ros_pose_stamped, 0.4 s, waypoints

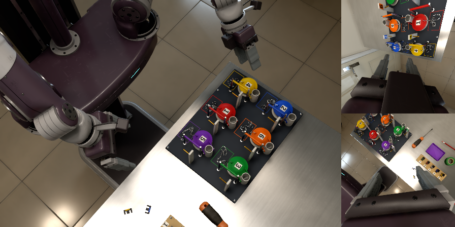R 317 -122 301, 29 32 -90, 78 -63 2, 94. L 385 308 208, 54 -6 -84, -81 24 -54, 49. Base. Camera 616 -226 1121, -30 27 -92, 76 65 -6
right_pose: {position: {x: 0.3174, y: -0.1224, z: 0.3012}, orientation: {x: -0.879, y: -0.421, z: -0.206, w: 0.085}}
right_gripper: {position: 0.0940}
left_pose: {position: {x: 0.3846, y: 0.3082, z: 0.2084}, orientation: {x: -0.584, y: 0.760, z: -0.197, w: 0.206}}
left_gripper: {position: 0.0490}
base: {forward: 0.0000, left: 0.0000, turn_left: 0.000}

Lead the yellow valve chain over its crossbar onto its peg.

right_pose: {position: {x: 0.3190, y: -0.1307, z: 0.3003}, orientation: {x: -0.886, y: -0.407, z: -0.208, w: 0.082}}
left_pose: {position: {x: 0.3722, y: 0.3126, z: 0.1800}, orientation: {x: -0.775, y: 0.600, z: -0.170, w: 0.098}}
left_gripper: {position: 0.0360}
